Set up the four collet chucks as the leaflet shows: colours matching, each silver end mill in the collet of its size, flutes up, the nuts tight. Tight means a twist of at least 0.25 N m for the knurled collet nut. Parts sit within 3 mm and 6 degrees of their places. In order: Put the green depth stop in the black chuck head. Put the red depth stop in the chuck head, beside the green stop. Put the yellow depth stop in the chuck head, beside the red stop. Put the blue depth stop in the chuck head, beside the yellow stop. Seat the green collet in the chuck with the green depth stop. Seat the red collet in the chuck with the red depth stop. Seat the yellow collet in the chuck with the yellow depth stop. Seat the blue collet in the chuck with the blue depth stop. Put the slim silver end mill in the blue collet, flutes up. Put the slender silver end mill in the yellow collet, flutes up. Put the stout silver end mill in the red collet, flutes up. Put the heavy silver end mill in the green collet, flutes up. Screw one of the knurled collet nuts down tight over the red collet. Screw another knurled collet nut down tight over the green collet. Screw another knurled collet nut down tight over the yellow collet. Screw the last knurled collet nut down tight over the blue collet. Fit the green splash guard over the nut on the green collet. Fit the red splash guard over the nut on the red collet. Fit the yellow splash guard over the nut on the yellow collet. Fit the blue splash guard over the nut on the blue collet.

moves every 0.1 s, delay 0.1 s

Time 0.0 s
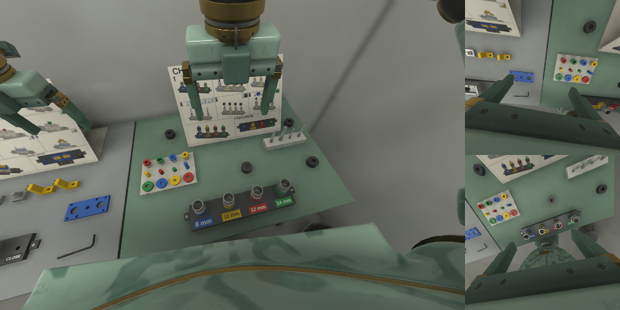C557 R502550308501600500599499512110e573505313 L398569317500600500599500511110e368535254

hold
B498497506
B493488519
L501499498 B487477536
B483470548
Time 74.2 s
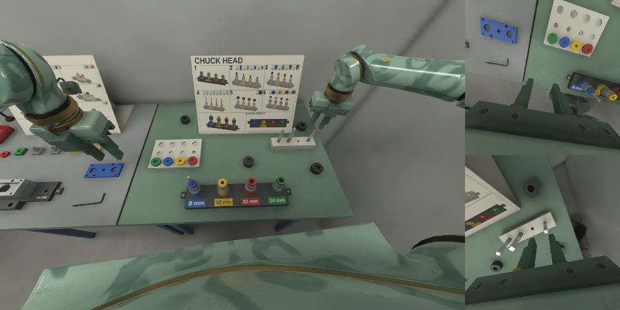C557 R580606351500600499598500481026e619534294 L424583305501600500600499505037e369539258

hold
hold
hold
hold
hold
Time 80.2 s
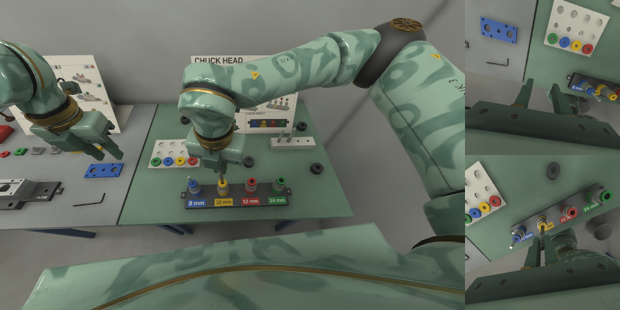C557 R495589298502600500598498480009e562530319 L424583305501600500600499505037e369539258

R501510500
R501510500
R500507500500500501500
R500509499
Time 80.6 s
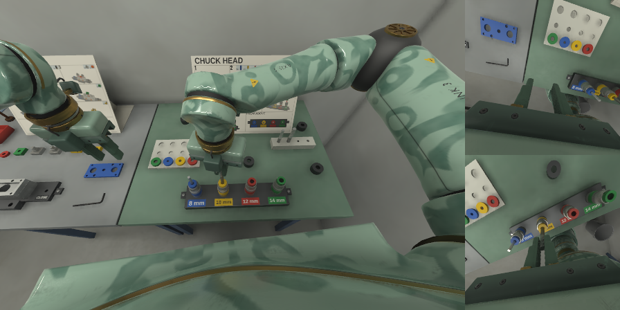C557 R495592298502600500598498480009e562531319 L424583305501600500600499505037e369539258

R501512499
R500518500e500514500
R500521500e500516500
R500519500e500512500
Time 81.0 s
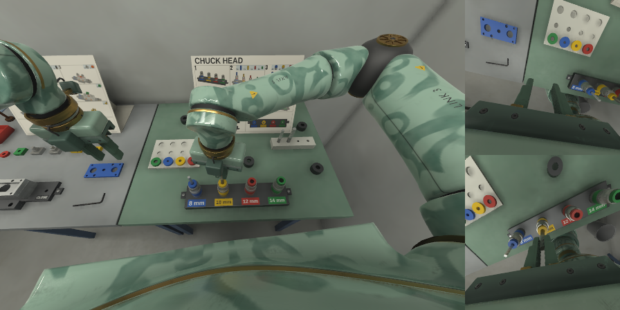C557 R495598298501600499598499480009e563536319 L424583305501600500600499505037e369539258

R500514500e498509499
Re501504500
R501501499
hold
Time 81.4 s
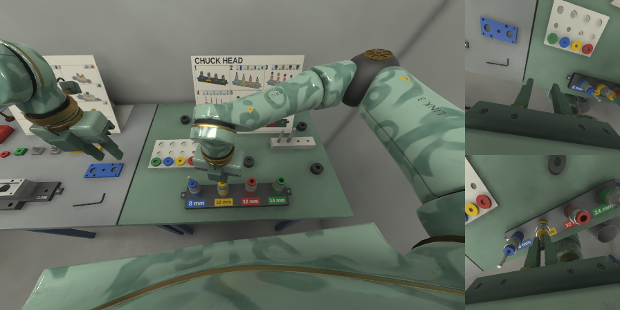C557 R495603298501600500598499481009e562539319 L424583305501600500600499505037e369539258

hold
hold
R500501499500500499515
hold
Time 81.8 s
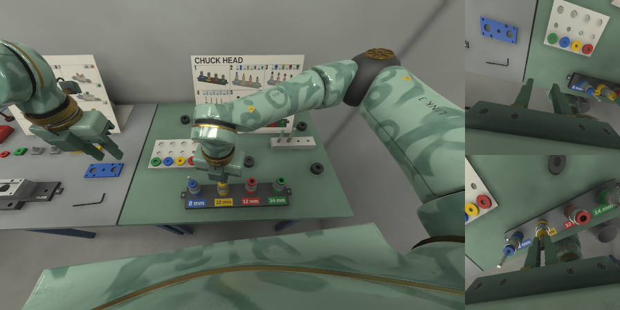C557 R495603298501600500598499481009e563539319 L424582305501600500600499505037e369539258

R500501500500500500500
hold
R500497499
R500487499
